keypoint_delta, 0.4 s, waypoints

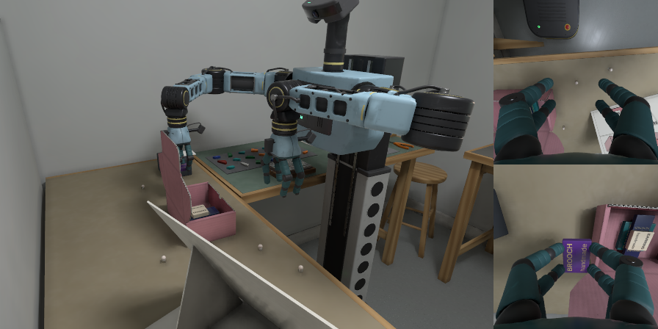R -214 390 968, -1 100 1, 52 1 -86, 33, tips 19 -23 130, 19 26 131, -19 25 131, -19 -24 131. L 91 341 726, 0 100 0, 43 0 -90, 63, tips 18 40 131, 19 -39 131, -19 -39 131, -19 39 131. Base. Camera 521, 0 37 93, 100 -1 0

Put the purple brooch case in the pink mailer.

R569504391512500485493499509t500525489i500459478m500460478r500539479 L501500500501500495497500504i500500500m500500500r500501500 B500500500
